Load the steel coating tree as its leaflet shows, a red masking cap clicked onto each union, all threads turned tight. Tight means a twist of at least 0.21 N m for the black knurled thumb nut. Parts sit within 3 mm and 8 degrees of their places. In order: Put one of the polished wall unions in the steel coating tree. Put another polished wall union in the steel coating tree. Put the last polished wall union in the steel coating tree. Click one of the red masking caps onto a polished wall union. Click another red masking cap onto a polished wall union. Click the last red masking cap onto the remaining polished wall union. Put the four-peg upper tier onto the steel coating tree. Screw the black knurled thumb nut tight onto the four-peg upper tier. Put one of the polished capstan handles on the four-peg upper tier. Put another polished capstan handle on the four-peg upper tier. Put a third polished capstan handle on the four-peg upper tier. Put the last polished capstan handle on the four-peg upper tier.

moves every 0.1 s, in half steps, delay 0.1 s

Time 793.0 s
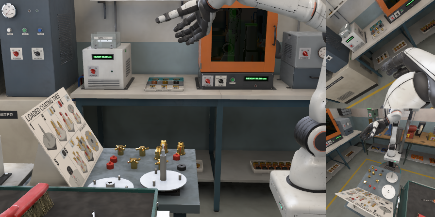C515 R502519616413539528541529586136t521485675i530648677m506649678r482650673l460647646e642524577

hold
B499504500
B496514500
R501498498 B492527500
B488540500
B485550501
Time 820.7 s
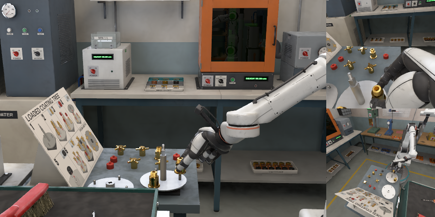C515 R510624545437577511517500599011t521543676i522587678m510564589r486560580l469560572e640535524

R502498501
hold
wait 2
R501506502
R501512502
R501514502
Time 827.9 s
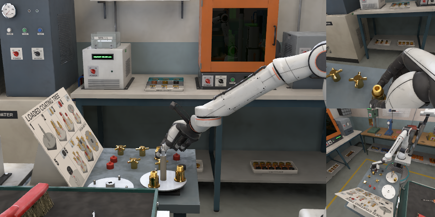C515 R492638608437577507510500599013t521542676i522591678m509561605r486558594l469555584e614539535

Rt500499500i500499500
R502500499t501509498i501490497m499500498r500500498l501500498
Rt502518495i503482494m500500496r500500496l501501496
Rt502524492i504476491m500500495r500500496
R502486499i504477492m500500495r500500496l501501496
R502466499t502524492i504477492m500500495r500500496l501501497
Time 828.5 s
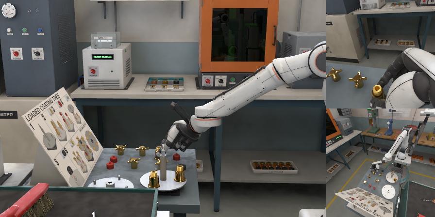C515 R492638608437578507510500599010t522544676i522588678m509562600r486557590l470556581e614539535

R502440499500492500500m500500496r500500496l501501497
R499422496499482498500t503524493m500500496r500501496l500501497
R493420489500474500500m500500496r500501496l500501497
R484430478500470500500m500500496r499501496l500501497
R476446465498468501500m500501496r499501496l500501497
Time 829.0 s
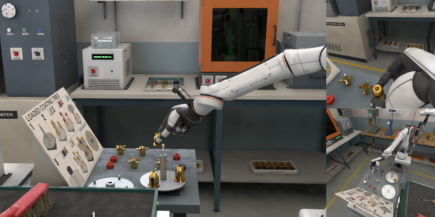C515 R491621606437578498496500600010t521544676i523588678m509562593r486558584l470558575e621537532

R469458456498466501500
R465468449500466500500m500502498r500502498l500501498
R466476443501466502500
R469482440501466502500
R481482437499466502500m500500499r499501499
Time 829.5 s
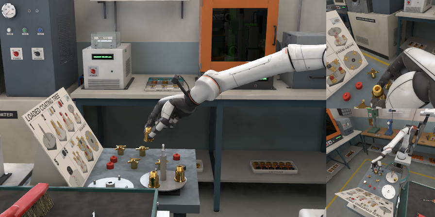C515 R482613592441578479466500594011t521544676i523588678m509564590r486560580l469560572e623537532

R490480432498466501500
R504480432498466501500
R514480430498464501500
R524484429498462501500
R533488431499462502500
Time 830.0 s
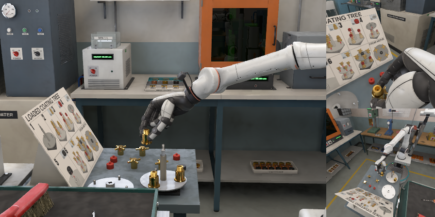C515 R482608573451578462439500579011t521544676i523588678m509564589r485561580l469560572e626536530

R533502439496464501500
R528518449496468501500t505524493
R517540464498472501500
R511558480498474499500
R506564492498480499500
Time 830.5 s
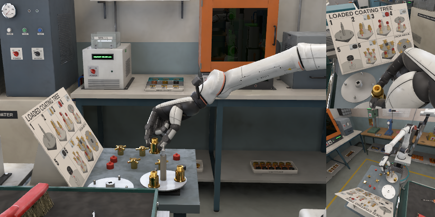C515 R489613559463578450418499558011t523544676i523588678m509564589r485561580l469560572e629536529

R504556499498488499500
R504536499
hold
hold
hold
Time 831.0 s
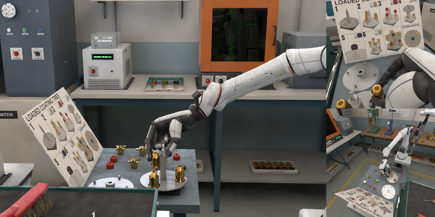C515 R489624559468578446414500551011t523544676i523588678m509564589r485561580l469560572e623537533

R502498499
R502500501
R502506501
R503512503
R502514501
R502514501
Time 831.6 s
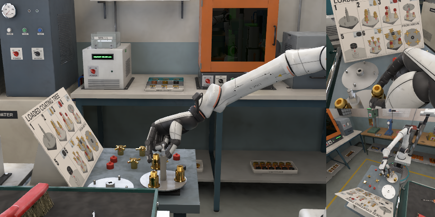C515 R490626559468578446414500551011t523544676i523588678m509564589r485561580l469560572e622537533

R502514501
R502516501
R502516499
R502512499
R502506499
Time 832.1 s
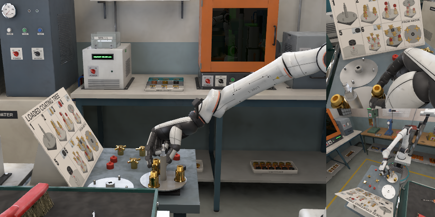C515 R489630559468578446414500551011t523544676i523588678m509564589r485561580l469560572e621537534

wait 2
Rt501516496i501485496
R502498499t500504499i500496499
R502496499t500499500i500501500
Rt500499500
R502496499t500498500i500501500
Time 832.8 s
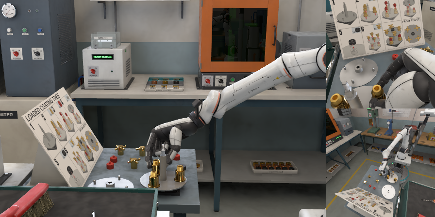C515 R490631559468578446414500551014t523542677i523590678m509564589r485561580l469560572e620537534

R502492501t500498500i500502500
R506484509t500493500i500507500m500500503r500499502l500499502
R514476519i499507500m500498509r501496505l501496504
R522472534502504499500t499496500i499505500m500497511r500498508l500498506
R529472544503510497500i499501500m499498510r500499505l502497505
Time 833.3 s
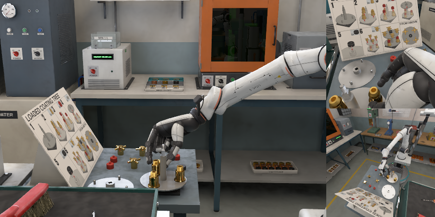C515 R491627562468578447415500552023t522535677i522598678m509562595r486558583l469557575e622537534

R534480549507520494500m500500503r500500503l501499507
R536488550511526493500m500500503r500500503l501499506
R535496551512528491500m500500503r500500503l500501504
R535502553511530489500r500500503l500500502
R533504553513530488500m500501503r500500503
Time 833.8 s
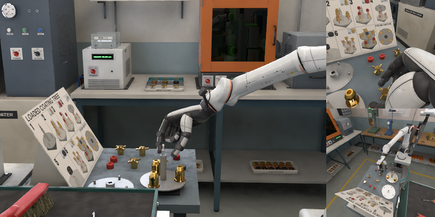C515 R500624577462583460427501569023t522535677i522598678m509561603r486558590l469556584e630535530

R533502551513530488500r500500503
R532502549511530487500
R530504550509528487500
R531504552509528487500
R531504552510530485500
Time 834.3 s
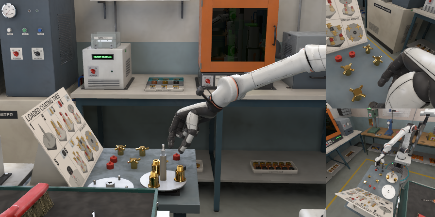C515 R508625591462590477449501586024t522535677i522598678m509561605r486557593l469555584e634535527

R531502554510532485500
R529502554508530485500
R528502548505522488500
R524502541504514491500
R515502523
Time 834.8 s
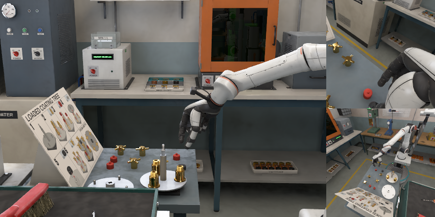C515 R516626606468594490471500596024t522535677i522598678m509561605r486557593l469555584e633535528

hold
R500500500502502499500
hold
hold
R491508498
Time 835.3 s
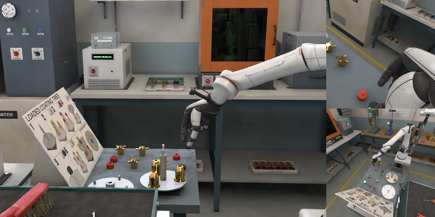C515 R517627608469595492473500596023t522535677i522598678m509561605r486557593l469555584e632535528

R481518499
R470528498
R468536496
R474540497
R482540496
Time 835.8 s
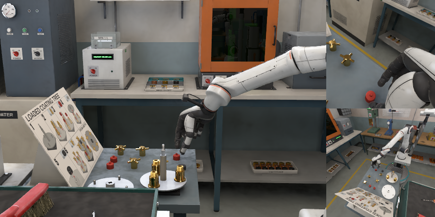C515 R511634607470595491473500596023t522535677i522598678m509561605r486557593l469555584e626536532

R489530497
R493522498
R498510499
R501502498
R501500498500500500500
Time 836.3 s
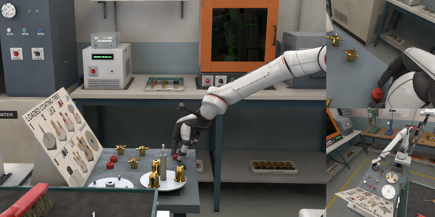C515 R508640607470595492473500596023t522535677i522598678m509561605r486557593l469555584e622537534

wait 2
Rt500502500i500497500
Rt500504500i500495500
Ri500495500
Rt500504500i500494500
Rt500504500i500494500
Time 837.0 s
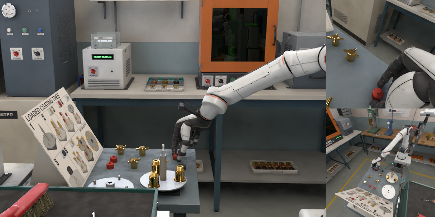C515 R508640607470595491473500596017t522539677i522594678m509561605r486557593l469555584e622537534

Rt499504500i500494500
Rt499504500i500494500
Rt499504500i500494500
Rt500502499i501496499l501500500
R502500499t501509497i502490496m500500497r500500498l501501498
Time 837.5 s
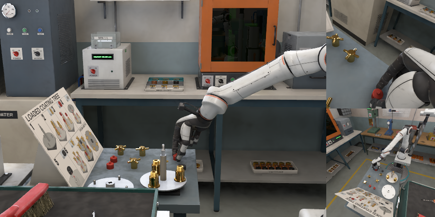C515 R508640607470595492473500596010t521543677i522587679m509562605r486557593l469555584e622537534

Rt502516495i503484494m500499495r500500496l501501496
Rt501513497i502488496r500500496
R502496499t500508498i500493498m500500495r500500496l501501496
R502484499m500500495r500500496l501501497
R501468496t501508498r500501496l501501497
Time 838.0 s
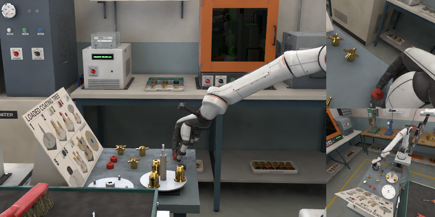C515 R508640607470595491473500596009t521543676i522586678m509561599r486558588l470557579e622537534

R501462479i501493498m500500496r500501496l500501497
R501464458m500500496r500501496l500501497
R501466435
R501470419t501510498i501491498m500501496r499501497l500501497
R502472408t501512497i502489497r499501497
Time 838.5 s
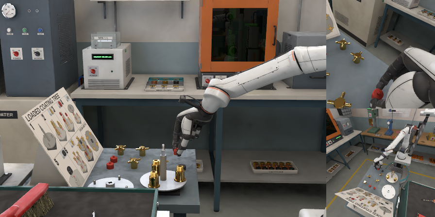C515 R509631596470595492473500596009t522543676i522586678m510561593r486559583l470558575e628536529

R501472406499500498500t501514497i502487496m499501497r499502498
R501472404t502515496i503485495m499502498r500502498
R501472404498500499500t502517495i503483494
R501472404t502518495i503482494
R501472406498500499500i502483494
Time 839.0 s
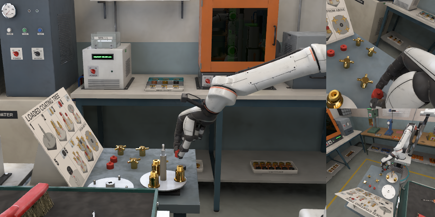C515 R509623571469595493474499597010t522544676i523586678m509564589r486561580l469559573e637535524

R501474411
R500476415
R499482428
R500490446
R501506466
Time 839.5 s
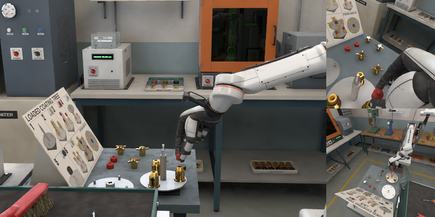C515 R509617549470595493475499597010t522544676i522586678m509564589r486561579l469559572e642535523

R502516483
R500516494
Rt502512497i502489497l500500499
Rt502507498i501493498
hold
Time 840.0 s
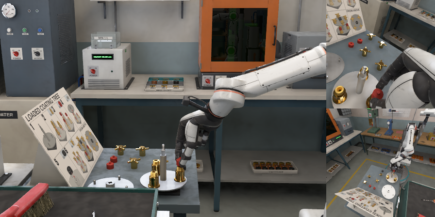C515 R509620545470595492474500597010t522544676i522586678m509564589r486561579l469559572e641535524

Rt501507498
hold
R501498502
R501498504
hold
hold
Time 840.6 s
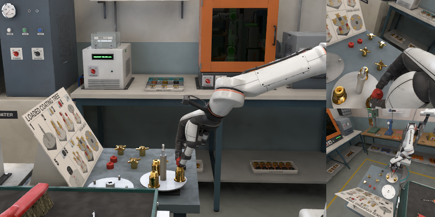C515 R509619546470595492474500597011t523543676i522586678m509564589r486561579l469559572e641535524

hold
R501508502
R501518502
R501524502
R500522500
R500512500
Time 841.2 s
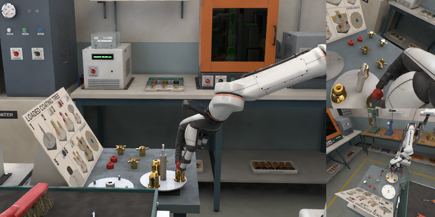C515 R509623546470595492474500597011t523543676i522586678m509564589r486561579l469559572e640535524

hold
R502500501
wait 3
Rt500504499i500496499
R500498500t499500500i500499500
R500496500t500499500i500501500
Rt500498500i500502500
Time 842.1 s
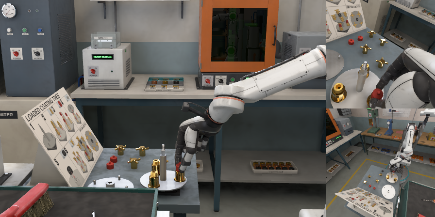C515 R509624546470595492474500597012t522542676i522587678m509564589r486561579l469559572e640535523

R502496501t501498500i500502500
R502492499t501497500i500503500
R503482495t500495500i500508500m500497504r500498505l501498505
R503472489t499497500i499507500m500499505l501498504
R505472482m500499511r500498510l501497508
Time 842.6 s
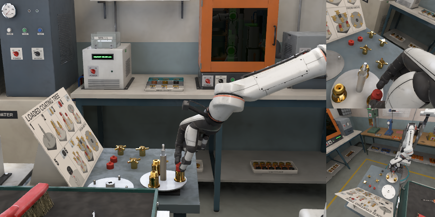C515 R509622545470595492474500597018t523538676i522592678m509563590r486560580l469559573e640535524

R507476473m500501507l501499505
R509486471m500500504
R508496475m500500503r500500503l500500502
R505508486m500500503r500500503l501499503
R501514498m500500503l500500502
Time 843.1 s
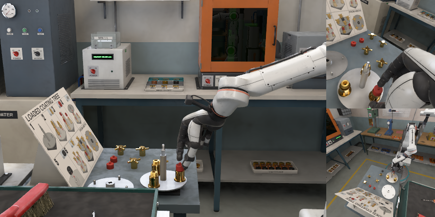C515 R511618539470595492474500597022t522536676i522597678m509562600r486558590l469556581e643535524

R500522500m500500503r500499502l501500503
R500532500m500500503
R501534498m500500503
R501528498i499502501
R501514498
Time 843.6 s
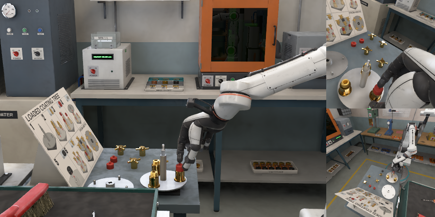C515 R511619539468595494475497597020t522536676i522595677m509562604r486557594l470556585e643535524

R499500498
R499494502i499502501
R497492511
R496494522
R494502531i500499499
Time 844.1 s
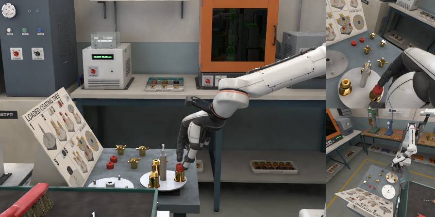C515 R510618539470595493474499597022t522536676i521598679m509562605r486557594l470556585e643535524

R493514529
R496522522
R499528513
R502528506
R502518501
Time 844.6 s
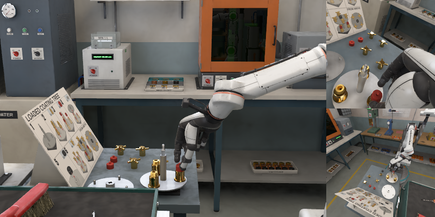C515 R509622545470595492474500597021t522536676i521597678m509562605r486557594l470556585e640535524

hold
hold
R500498500
Rt499502500i500498500
Rt499504500i500496500
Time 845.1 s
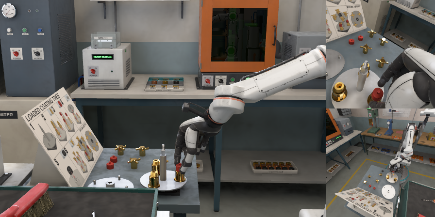C515 R509625545470595492474500597021t522537676i521597678m509562605r486557594l470556585e640535523

Ri500496500
Rt500504500i500496500
Rt500504500i500496500
Ri500496500
Rt500503500i500495500
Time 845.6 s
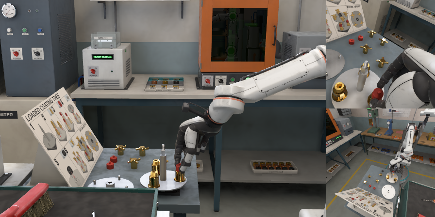C515 R509625545470595492474500597012t521543676i522591678m509562605r486557594l470556585e640535523

Rt500503500i500495500
Rt500504500i499500500
Rt500507498i501492497m500500498r500500499l500500499
Rt502516495i503483494m500499495r500500496l500500496
Rt502523492i504475491l501500496
Ri504477492m500500495r500500496l501501496
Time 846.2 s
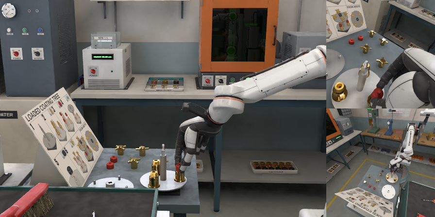C515 R509625545470595492474500597008t521545676i522588678m509562603r486557592l470556583e640535523

R502494501i504477492m500500495r500500496l501501496
R502490501r500500496
R500486500m500500496r500501496l500501497
R500486500m500500496r500501496l500501497
R500490500
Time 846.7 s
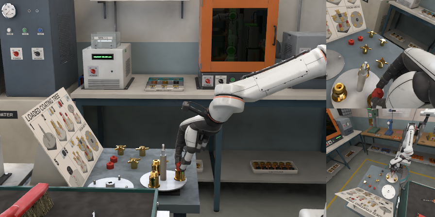C515 R509623545470595492474500597007t521546676i522588677m510562596r486557586l470557577e640535523

R502492501m500500496r499501496l500501497
hold
Rm500501497r499502498l500501498
hold
Rt503523492m499502498r500502499l500501499
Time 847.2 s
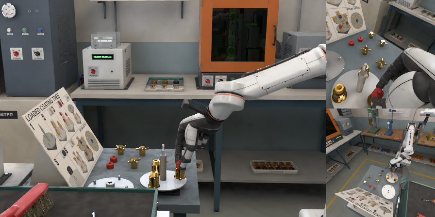C515 R509622545470595492474500597007t521546676i522588677m510562590r486559581l469559573e640535524

R500502500
R500508500
R502512501
R502510501
R502506501
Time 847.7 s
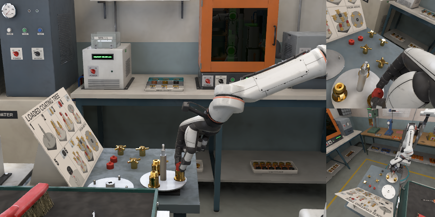C515 R509624545470595492474500597008t521546676i522588678m509564589r486560580l469560572e640535524

hold
hold
Rt502516495i502484495
Rt501505499i501495499
R500498500t500499500i500501500
R500496500t500499500i500501500
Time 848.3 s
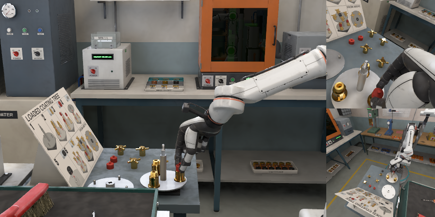C515 R509625545470595492474500597009t521546676i522588678m509564589r486560580l469560572e640535523

Rt500499500i500502500
R502492501t500498500i500502500
R507482502t500493500i500506500m500500503r500499502l500499502
R510470506t500492500i499507500m500498507l501497504
R505468517m500496508r500498509l501497508
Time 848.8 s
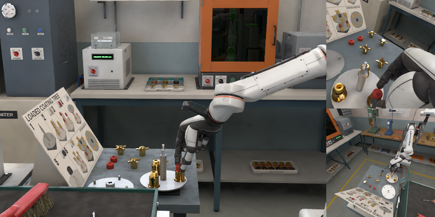C515 R509623546470595492474500597015t521541676i522592678m509564589r486560580l469559573e641535524

R494472533m500500507r500499506l501499505
R479484553500496500500m500501506r500499504l500499503
R468496571499492502500m500501506r500500503l500500502
R459506584499490504500m500500503
R452512590499490504500m500500503r500500503l501500502
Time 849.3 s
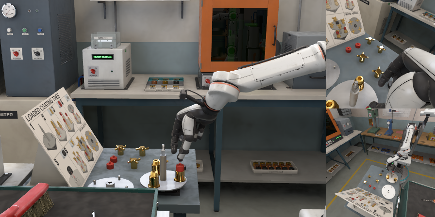C515 R506617556470595490471501596023t521535676i522598678m509562601r486558588l469556580e639535523

R441514589501490504500m500500503r500500503l501500502
R431514583502490506500l501500502
R422514571502488506500m500500502r500499502l500500502
R415514560500488506500l500499502
R408516550500490506500
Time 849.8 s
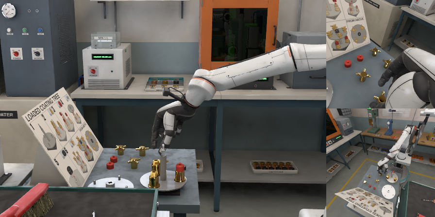C515 R488621578470594486461501592023t521535676i522598678m509562605r486558593l470556583e621537529

R406514542502490508500
R406512534502490508500
R412512528500492506500
R429510521500494506500
R448506514
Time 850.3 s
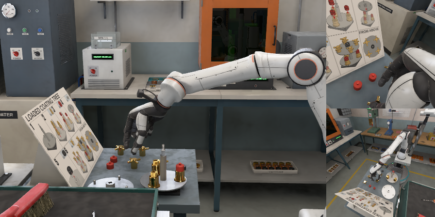C515 R463625589469593481451501587023t521535676i522598678m509561605r486557593l469555585e598546539

R473500507
hold
hold
hold
hold
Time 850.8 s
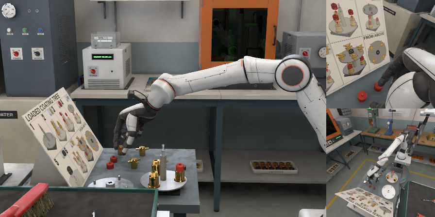C515 R456626591467593481450500587023t521535676i522598678m509561605r486557593l469555585e593550541

hold
R501496498
hold
hold
hold
R493506496
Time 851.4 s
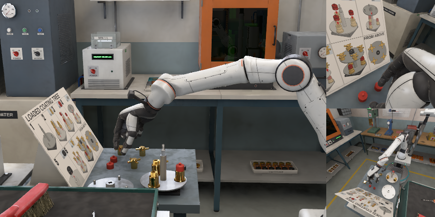C515 R456626591467593481450500587023t521535676i522598678m509561605r486557593l469555585e593550541

R481516493
R472530489
R472536487
R476540488
R483538490
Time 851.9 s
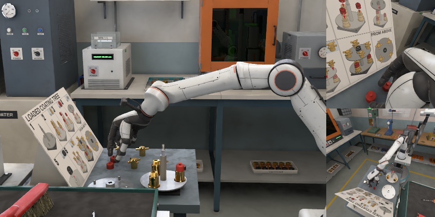C515 R449633588467593481450500587023t521535676i522598678m509561605r486557593l469555585e588554542

R488532493
R492520494
R497508497
hold
hold
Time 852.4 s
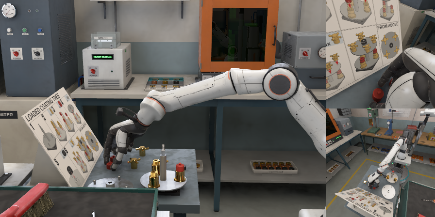C515 R447640587467593481450500587023t521535676i522598678m509561605r486557593l469555585e584557542

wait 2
Rt501504500i500495500
hold
Rt500503500i500495500
Rt500503501i500495500
Ri500495500
Rt500504500i500495500
